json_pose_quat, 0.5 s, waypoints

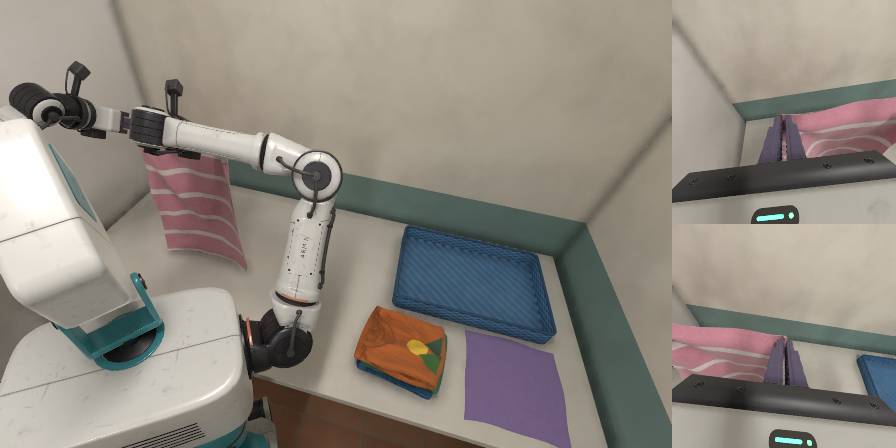R 512 -198 440, 69 -46 -57, -55 -84 1, 4. L 643 -4 440, 69 -46 -56, -56 -83 0, 7. Base. Camera -267 -194 887, 67 -28 -69, -32 -94 7
{"right": {"position": [0.512, -0.198, 0.440], "rotation": [0.136, 0.849, -0.252, 0.445], "gripper": 0.004}, "left": {"position": [0.643, -0.004, 0.440], "rotation": [0.135, 0.846, -0.257, 0.447], "gripper": 0.007}, "base": [0.000, 0.000, 0.000]}

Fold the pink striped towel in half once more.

{"right": {"position": [0.468, -0.169, 0.425], "rotation": [0.114, 0.882, -0.264, 0.374], "gripper": 0.000}, "left": {"position": [0.598, 0.026, 0.425], "rotation": [0.110, 0.882, -0.265, 0.374], "gripper": 0.008}}
